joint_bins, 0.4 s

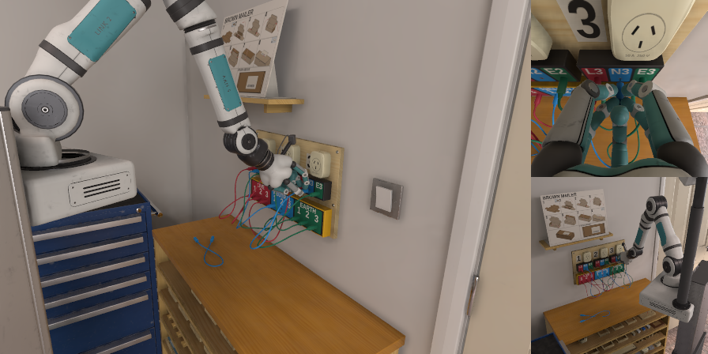R joints 28 32 127 -7 -30 147, 592 -266 305, 71 -31 -63, -70 -34 -63, 17, tips 0 -18 147, 17 -5 147, 4 10 145, 12 -17 93, -10 0 144. Torso joints 942. Camera -250 -697 593, 81 53 -26, 55 -84 2

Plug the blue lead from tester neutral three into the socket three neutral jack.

127 129 119 128 135 129 5 128 128 128 128 128 128 128 128 128 128 128 128 128 128 128 128
